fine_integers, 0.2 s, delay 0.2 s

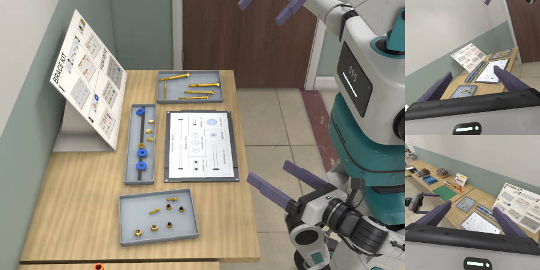R 347 -186 447, 71 51 -50, 53 -84 -10, 128. L 364 163 214, 60 -80 -7, -77 -55 -33, 128. Camera 619 926 1017, -9 -75 -66, -100 10 2
34675,-18584,44692,-23653,-6108,-13211,12800,36410,16320,21354,16554,-12028,18247,12800

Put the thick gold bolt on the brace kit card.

35480,-18724,43724,-23938,-6049,-12949,8800,36410,16320,21354,16554,-12028,18247,12800
